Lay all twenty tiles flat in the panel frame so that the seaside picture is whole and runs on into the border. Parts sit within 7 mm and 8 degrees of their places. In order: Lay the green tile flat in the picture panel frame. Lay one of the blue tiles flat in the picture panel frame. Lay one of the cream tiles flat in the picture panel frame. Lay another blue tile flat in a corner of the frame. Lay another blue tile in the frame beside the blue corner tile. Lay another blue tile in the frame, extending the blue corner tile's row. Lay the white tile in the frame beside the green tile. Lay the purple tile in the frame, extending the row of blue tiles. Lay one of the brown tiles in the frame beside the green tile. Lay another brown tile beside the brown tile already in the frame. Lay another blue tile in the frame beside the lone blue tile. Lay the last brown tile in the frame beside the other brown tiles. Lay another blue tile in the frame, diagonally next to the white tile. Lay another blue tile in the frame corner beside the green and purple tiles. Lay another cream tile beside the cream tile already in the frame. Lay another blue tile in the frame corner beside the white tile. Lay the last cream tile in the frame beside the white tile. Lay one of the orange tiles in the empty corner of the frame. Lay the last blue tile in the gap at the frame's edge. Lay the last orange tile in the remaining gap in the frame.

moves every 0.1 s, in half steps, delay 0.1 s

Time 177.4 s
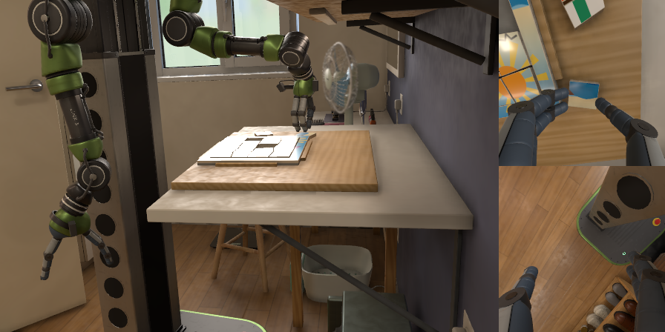C515 R390626518496599513588497547126t500425646i512574647m488574647e400485521 L539564612499600499548501588039t500528646i512473646m488473646e452490625

L500500500
hold
hold
L500508500
L500516500
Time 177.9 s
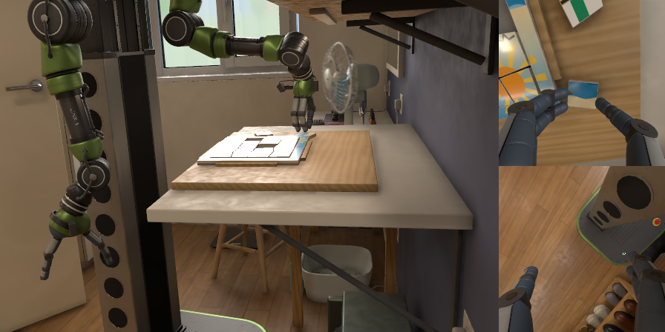C515 R390626518496599513588497547126t500425646i512574647m488574647e400485521 L539564612500600499548501588039t500528646i512473646m488473646e452490625

L500520500
L500518500
L500512500
L500506500
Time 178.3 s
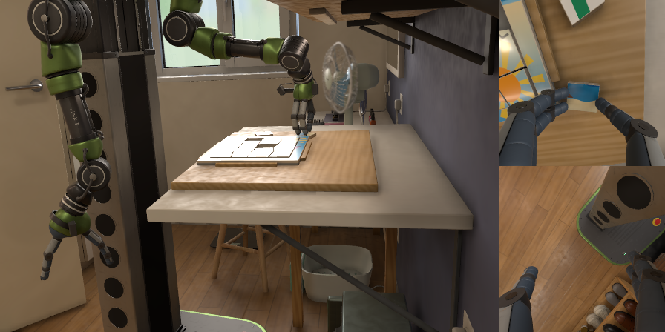C515 R390626518496599513588497547126t500425646i512574647m488574647e400485521 L539567612500600499548501588039t500528646i512473646m488473646e453490625

hold
hold
Lt500495500i500505500m500505500
hold
Li500505500
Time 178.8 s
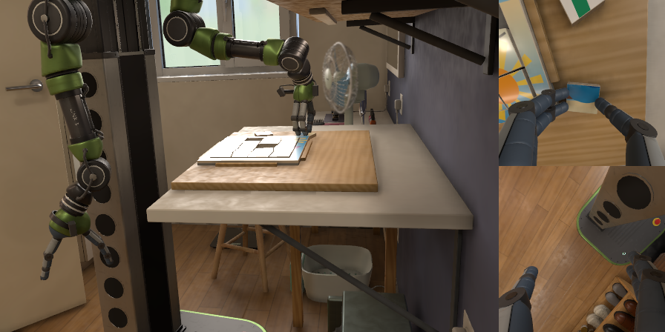C515 R390626518496599513588497547126t500425646i512574647m488574647e400485521 L539568612500600499548501588035t500527646i512474647m488474646e453490625

Lt500493498i500505499m500505499
Lt500486495i500511497m500511497
Lt500483494i500513496m500513496
L500494500t500485495i500511497m500511497
L500480500t500486495
L494466498500498500500t500487496i500510497m500510497
L484458494500494500500t500488496
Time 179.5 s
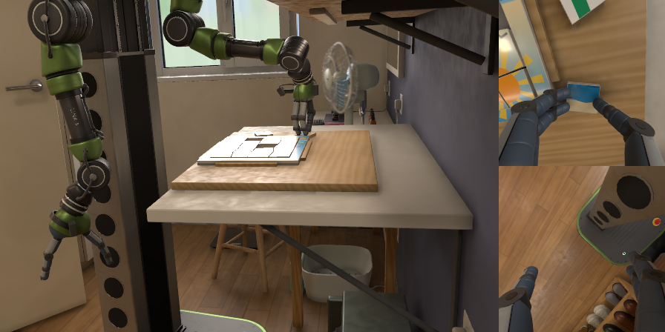C515 R390626518496599513588497547126t500425646i512574647m488574647e400485521 L539567611500600499548501588032t500525645i512475647m488475647e452490625

L462458483500484500500
L432460471497474500500i500509497m500509497
L399470458496466502500
L374484448493462502500t500489496
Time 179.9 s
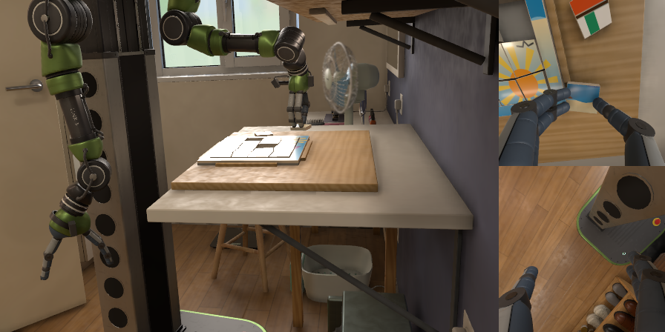C515 R390626518496599513588497547126t500425646i512574647m488574647e400485521 L532559608500600499539501592032t500524645i512475647m488475647e448488631

L361500444492468503500
L364516447493478505500t500488496i500511497m500510497
L384522457t500486496m500511497
L414522469t500485495i500512496m500512496
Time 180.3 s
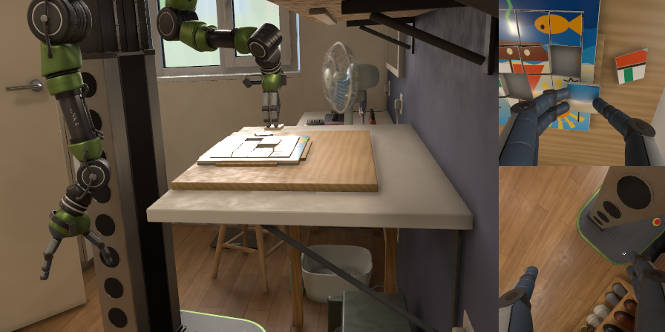C515 R390626518496599513588497547126t500425646i512574647m488574647e400485521 L510559599500600495523505597032t500524645i512475647m488475647e448484647

L447516482497500503500
L475508489
L490504494
hold
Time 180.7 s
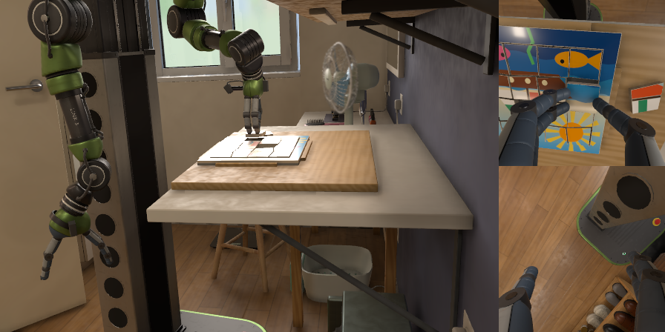C515 R390626518496599512588497547126t500425646i512574647m488574647e400485521 L501562596499600494523506597032t500524645i512475647m488475647e451483651

L498500499
hold
hold
hold
hold
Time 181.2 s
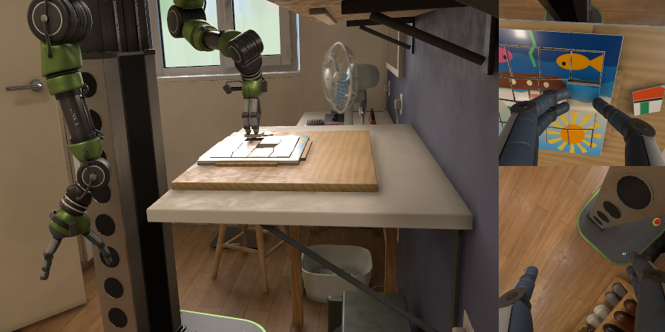C515 R390626518496599512588497547126t500425646i512574647m488574647e400485521 L501562596498600494523506597032t500524645i512475647m488475647e451483652

hold
L501500498
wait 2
L501510498
L501518498498500499500
L501522498
L501520498
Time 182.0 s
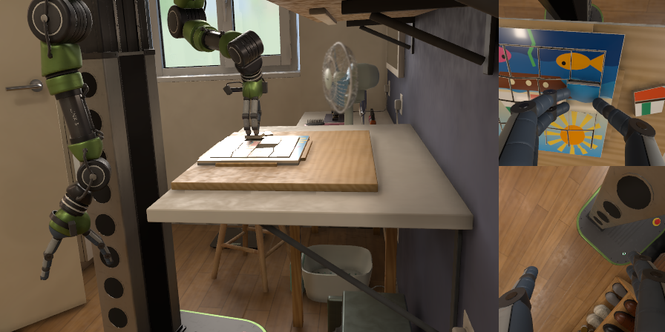C515 R390626518496599512588497547126t500425646i512574647m488574647e400485521 L501563596498600494523507597032t500524645i512475647m488475647e452483651

hold
hold
L500502500
hold
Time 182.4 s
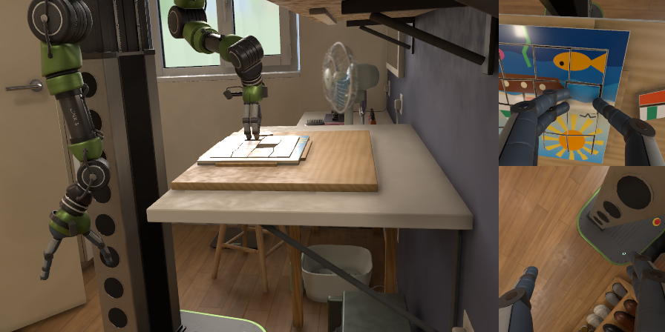C515 R390626518496599512588497547126t500425646i512574647m488574647e400485521 L501566596499600493523507597032t500524645i512475647m488475647e452483651

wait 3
Lt500490497i500509498m500509498
Lt500498499i500502499m500502499
Lt500504501i500497500m500497500
Lt500505501i500496500m500496500
Lt500506501
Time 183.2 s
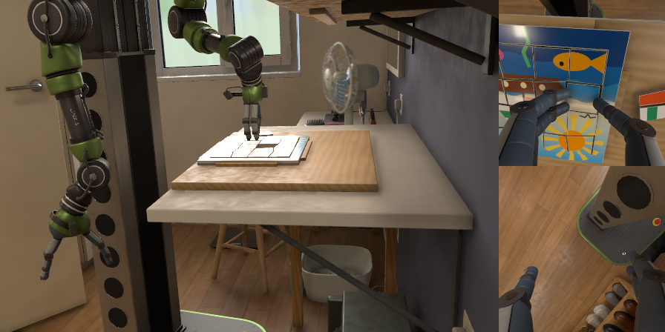C515 R390626518496599512588497547126t500425646i512574647m488574647e400485521 L501566596499600493523507597035t500526645i512474647m488474646e452483651

Li500498500m500498500
Lt500501500
hold
L501492498
L502484501
